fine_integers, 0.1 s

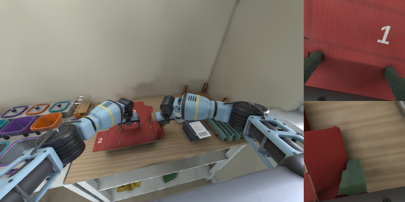R 523 -179 912, 18 -1 -98, 1 -100 1, 0. L 566 44 875, 0 0 -100, 1 -100 0, 109. Base. Camera 102 -17 1450, 78 -15 -61, -19 -98 0
52337,-17944,91211,31213,204,2816,0,56625,4379,87472,-31409,-232,-32,10920,0,0,0

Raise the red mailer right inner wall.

52497,-15303,93209,31291,223,2801,0,56489,4502,85571,-31347,-124,81,11000,3,-5,2
